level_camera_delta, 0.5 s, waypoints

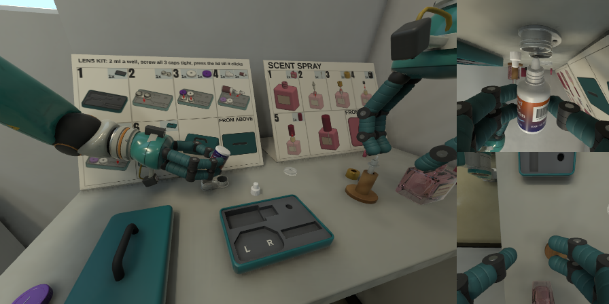R 228 86 181, 0 100 -1, -30 1 95, 32, tips 0 -25 145, 12 24 147, -12 24 147. L -28 151 272, 96 27 11, -11 0 99, 26, tips 0 22 145, 12 -21 146, -12 -21 147. Base. Head -14 26. Camera 216, 0 44 90, 100 0 0

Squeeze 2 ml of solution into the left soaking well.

R500500500500500500501t500499500i500500500m500500500 L500500500500500500485t500488495i500511496m500509498 E500499
